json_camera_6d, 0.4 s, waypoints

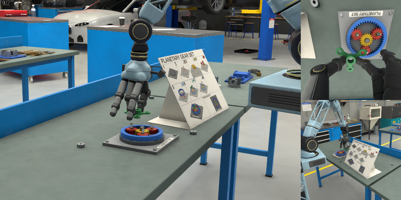R -49 29 1605, -5 97 22, -49 17 -85, 24, tips 0 -25 175, 30 94 177, 0 22 178, -30 106 171. Camera 1351, 3 -97 -22
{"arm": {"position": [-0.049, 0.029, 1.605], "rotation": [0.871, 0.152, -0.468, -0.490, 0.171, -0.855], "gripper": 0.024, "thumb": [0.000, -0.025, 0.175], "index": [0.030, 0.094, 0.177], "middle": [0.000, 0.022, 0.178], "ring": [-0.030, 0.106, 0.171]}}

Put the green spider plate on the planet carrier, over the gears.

{"arm": {"position": [-0.030, 0.056, 1.538], "rotation": [0.911, 0.130, -0.391, -0.410, 0.178, -0.895], "gripper": 0.009, "thumb": [0.000, -0.014, 0.172], "index": [0.030, 0.094, 0.177], "middle": [0.000, 0.006, 0.172], "ring": [-0.030, 0.109, 0.170]}}
